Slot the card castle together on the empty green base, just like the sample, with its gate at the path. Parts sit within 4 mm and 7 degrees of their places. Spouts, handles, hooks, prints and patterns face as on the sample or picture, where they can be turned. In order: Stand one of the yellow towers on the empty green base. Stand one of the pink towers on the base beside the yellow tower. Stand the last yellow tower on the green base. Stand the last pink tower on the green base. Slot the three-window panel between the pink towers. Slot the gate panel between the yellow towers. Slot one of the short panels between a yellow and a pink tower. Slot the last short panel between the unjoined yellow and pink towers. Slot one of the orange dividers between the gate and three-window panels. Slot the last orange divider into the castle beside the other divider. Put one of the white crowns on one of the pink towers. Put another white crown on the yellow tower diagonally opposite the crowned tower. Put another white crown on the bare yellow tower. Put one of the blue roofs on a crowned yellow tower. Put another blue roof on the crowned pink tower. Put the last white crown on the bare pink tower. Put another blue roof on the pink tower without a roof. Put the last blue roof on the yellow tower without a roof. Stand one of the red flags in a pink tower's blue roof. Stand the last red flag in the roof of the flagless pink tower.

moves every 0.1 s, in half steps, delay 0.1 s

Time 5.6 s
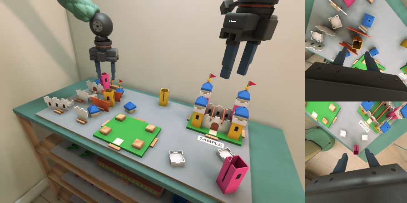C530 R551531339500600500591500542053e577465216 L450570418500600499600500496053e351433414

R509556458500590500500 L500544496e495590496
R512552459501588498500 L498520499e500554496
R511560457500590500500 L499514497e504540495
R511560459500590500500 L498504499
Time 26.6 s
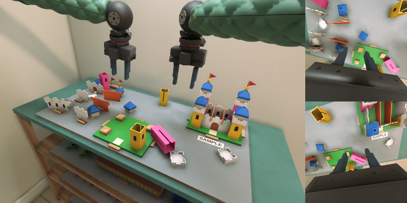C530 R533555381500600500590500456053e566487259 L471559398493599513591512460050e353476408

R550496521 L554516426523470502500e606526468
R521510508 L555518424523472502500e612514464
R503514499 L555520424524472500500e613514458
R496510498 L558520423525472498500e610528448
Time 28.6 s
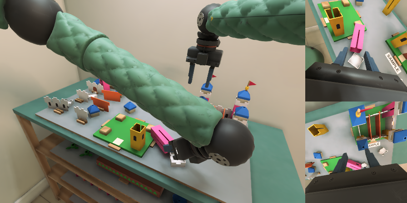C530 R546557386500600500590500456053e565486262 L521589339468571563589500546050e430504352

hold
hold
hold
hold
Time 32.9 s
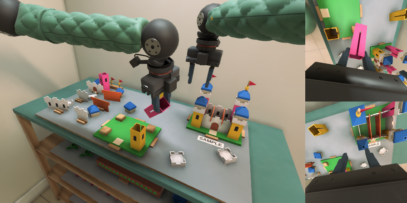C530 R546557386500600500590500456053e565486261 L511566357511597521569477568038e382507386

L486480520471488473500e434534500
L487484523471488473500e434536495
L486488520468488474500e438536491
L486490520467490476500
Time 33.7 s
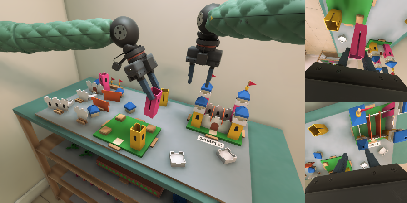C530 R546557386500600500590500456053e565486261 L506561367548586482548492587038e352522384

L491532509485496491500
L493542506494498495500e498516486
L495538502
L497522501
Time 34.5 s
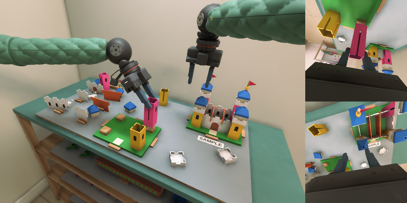C530 R546557386500600500590500456053e565486261 L504572370557577472544501590038e346529379

hold
L499508497
L500518496499500497500
L499524497
L496524498
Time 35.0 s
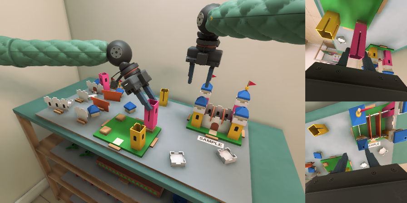C530 R546557386500600500590500456053e565486261 L504574370557577472544501590038e346530378

L496520498
L496516498
L498512499
hold
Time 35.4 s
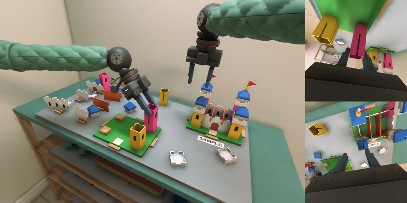C530 R546557386500600500590500456053e565486261 L504579370558576471544500590038e346532376

hold
L496500498500500500515
hold
L498498499
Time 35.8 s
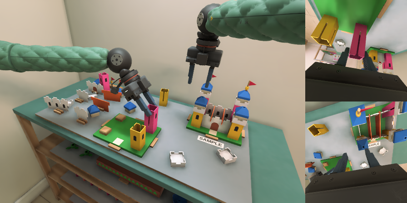C530 R546557386500600500590500456053e565486261 L504579370558576471544501590041e346532376

hold
hold
R496496498 L495492497
R496502498 L488484501
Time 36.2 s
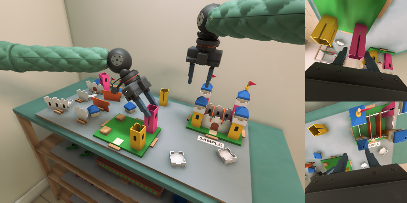C530 R546557386500600500590500456053e565486261 L504580370558576471544501590053e346532376

R492504503 L481476509
R483488517500498500500 L470472521504502502500e490478522
R471470537500494500500 L461474532508506506500
R452484566500488500500 L451476548514512513500
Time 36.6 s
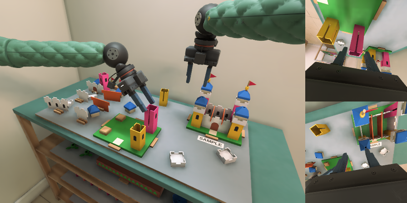C530 R544556389500600500590500457053e565487263 L500575373557578472545499589053e342530378

R434514588500484500500 L443480561520516518500
R428538601501484498500 L440480567523518522500
R429552599501484498500 L437484568522518524500e501442545
R433558590501484498500 L440484567522518524500e502440543
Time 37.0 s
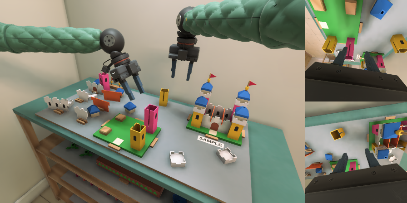C530 R530561409500600500595500468053e556490282 L487571387542588479556493583053e338520387

R443560579501486498500 L439484569522520524500e505444537
R458558556501490498500 L439484564521520525500e507448532
R474554532503494499500 L439486564519520526500e509452528
R487542514502496501500 L443484564517520526500e512454526
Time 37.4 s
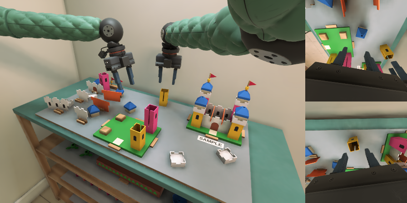C530 R519575425500600499597500477053e541495300 L474569402522597489569492572053e336507395

R497526501 L449486558515520525500e516458523
R499512497 L457488549512516521500e517466519
L466492539509512518500
R501498498 L476494528506508511500
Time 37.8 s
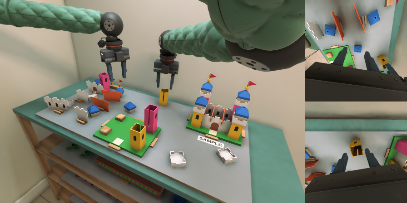C530 R518581426500600500598500478053e537498302 L464567415504600498579498562053e335497401

R501496498 L483492518504506506500
L490496507
hold
L499498497
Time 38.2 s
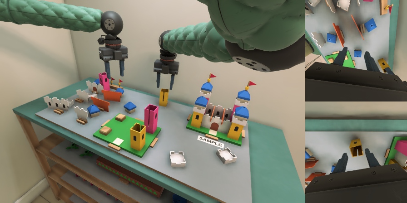C530 R518581426500600500597500478053e538498302 L461566418500600500581500559053e335495402

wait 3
R499498497 L500498496
hold
R500496496 L502498496
hold
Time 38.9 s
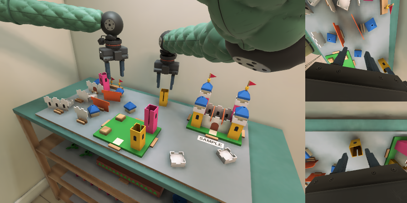C530 R518581426500600500597500478053e538498302 L461566418500600500581500559053e335495402

L499496497
hold
Le517484506
Le520456518
Le523438526
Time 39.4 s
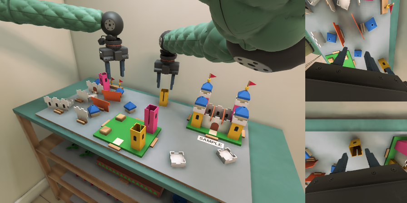C530 R519581425500600500597500478053e538498302 L461566418500600500581500559053e336493403

Le528432526
Le531432523
Le533432520
Le536434517
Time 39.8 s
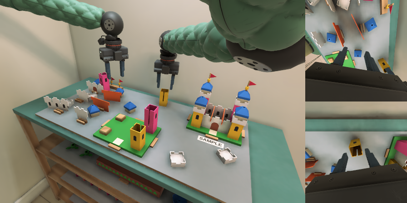C530 R519581425500600500597500478053e538498302 L461566418500600500581500559053e338477409

Le540434514
Le541438511
Le545438508
Le548436505
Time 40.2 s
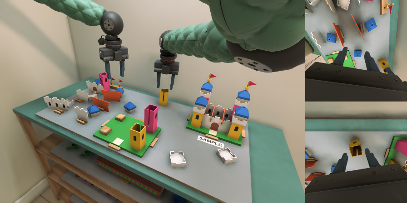C530 R519581425500600500597500478053e538498302 L461566418500600500581500559053e344461413

Le552438502
Le554438499
Le555444495
R498496499 Le561448493
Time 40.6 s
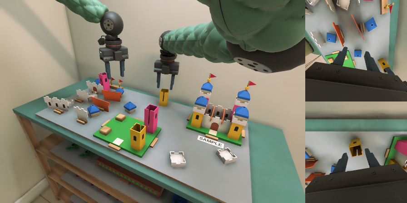C530 R519581425500600500597500478053e538498302 L461566418500600500581500559053e352444414

Re483508518 Le562452489
Le561458487
Le563454483
Le564462481
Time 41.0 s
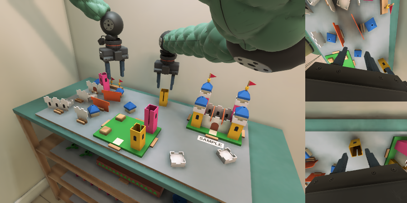C530 R519581426500600500597500478053e538498302 L461566418500600500581500559053e363428412

Le567466479
Le564470477
Le553484481
Le536502488
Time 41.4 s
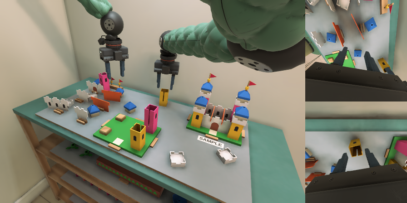C530 R519581425500600500597500478053e538498302 L461566418500600500581500559053e377415407

hold
hold
hold
hold
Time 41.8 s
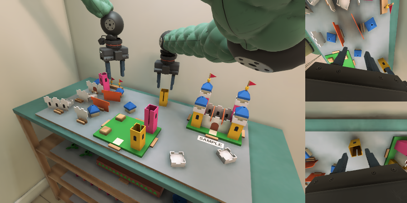C530 R519581425500600500597500478053e538498302 L461566418500600500581500559053e381412405

R498506499
R497518501
R497532501
R498540499
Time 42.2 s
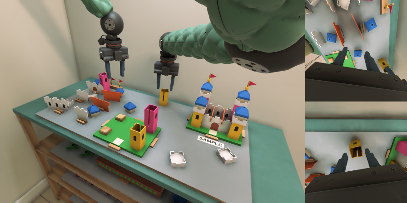C530 R519583426500600500597500478053e537499302 L461566418500600500581500559053e381412405

R496534498
R496520498
R498508499
R498498499501500498500
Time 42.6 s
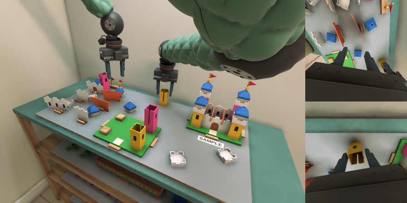C530 R519591426500600500597500478053e534502303 L461566418500600500581500559053e381412405

hold
hold
hold
R498498499500500500483 L495482502e476528513
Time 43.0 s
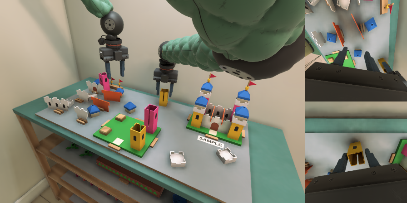C530 R519591426500600500597500478053e534502303 L461566418500600500581500559053e381412405

L488470512500498500500e450534523
R496496498 L471472539500492500500e419552533
L450484569501490498500e388582540
L433502592501488498500e371616539
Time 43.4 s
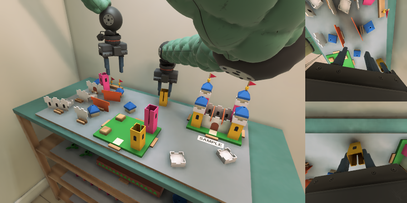C530 R519591426500600500598500478038e534502304 L459562422500600500579500561053e370414409

R496494498 L423518608500484500500e369644529
R497482496 L423528608500484500500e394642514
R493468490500496500500 L432530594500486500500
R474458470500482500500 L448530573502490501500
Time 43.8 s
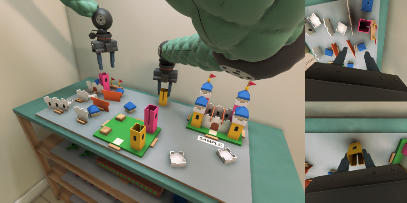C530 R518590426500600500597500478037e535502303 L443565444500600500573500569053e341438415

R455454446500468500500 L470524550503494499500
R433458422500454500500 L485524524
R414464409500444500500 L496520505
R406472403499440502500 L501514498
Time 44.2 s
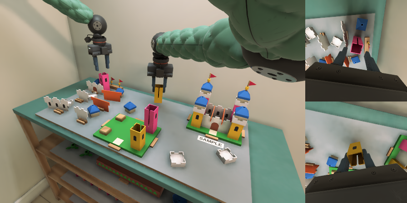C530 R511582418501600500600499495037e543499295 L435571457500600500569500573053e336446415

R404478402497440501500 L499506497
R401482401497438501500
R404484402497438501500
R403486400497438501500
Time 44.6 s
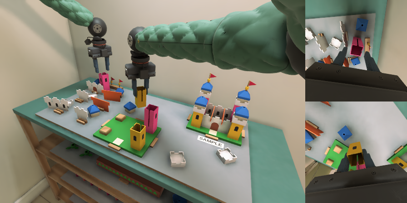C530 R488576395501600501589499545037e550497286 L434574457500600500569500573053e336447415

R405490400499440502500
R411498407499444502500e499498497
R426506421497452501500
R446516441497464501500
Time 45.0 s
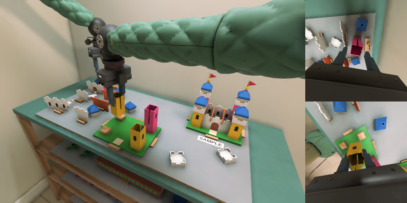C530 R468574374500600501561499579037e552496282 L434574457500600500569500572053e337447415

R461528460497476501500
R479526479500488500500
R494520493
R500512496
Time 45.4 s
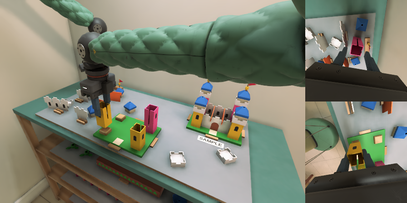C530 R459578365500600500544500590037e551499282 L434574457500600500569500572053e337447415

R499506497
hold
hold
hold
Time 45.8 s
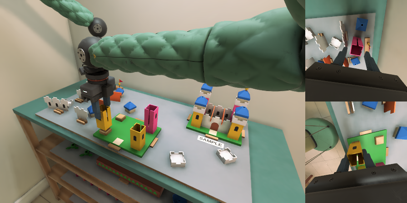C530 R459581365500600500544500590037e550500281 L435574457500600500569500572053e337447415

hold
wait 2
R501506498 L502508496
R501516498500498500500 L504520497
R501524498 L504534497
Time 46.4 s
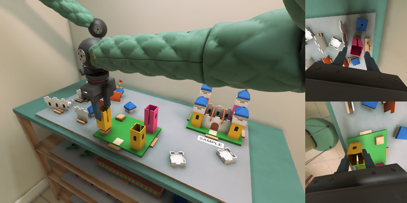C530 R459583365500600500544500590037e550500281 L435576457500600500569500572053e337448415

R500524500 L502540496e537542495
R498522499 L499536497
R499516497 L501520498
L497508496
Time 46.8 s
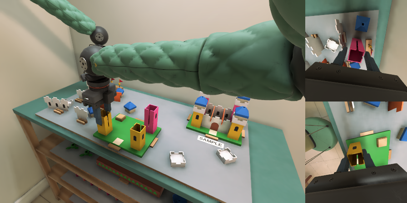C530 R459588365500600500543500590037e549502281 L435584457500600500569500572053e341453414

hold
hold
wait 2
R501498498500500500512 L501496498499500502484
hold
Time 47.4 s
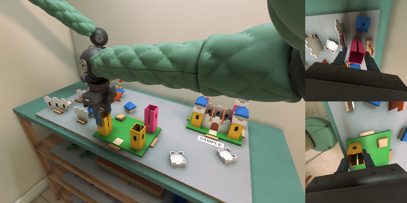C530 R459589365500600500543500590037e549503281 L435585457500600500569500572053e341454414

hold
R499496497
hold
R499492497
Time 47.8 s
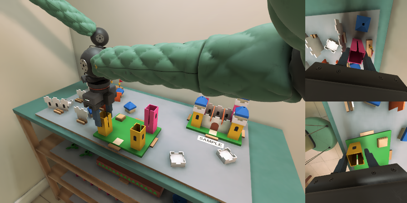C530 R459589365500600500544500590049e549503281 L435585457500600500569500572038e341454414

R499482497
R499470497
R498458499500502500500
R493452501500508500500
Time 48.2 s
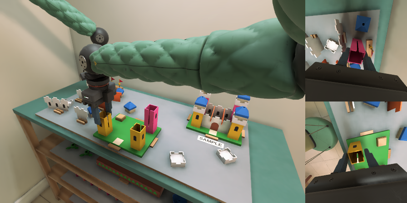C530 R459585365500600500543500590049e550501281 L435585457500600500569500572038e341454414

R478456510500526500500
R460466519500548500500 L499494497
R446476530500566500500 L499480497
R437484535500578500500 L497458496501502498500
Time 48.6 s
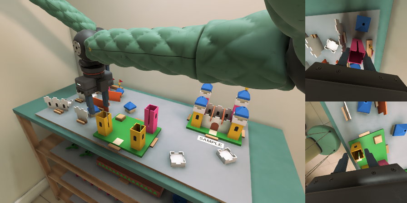C530 R455576367500600500561500579049e548502284 L435585457500600500569500572038e341454414

R432488537500584500500 L501430489501508498500
R432490537500584500500 L508406479500518500500e498454504
R433494535501584498500 L520400461500540500500
R435496536503586499500 L531406444502564501500
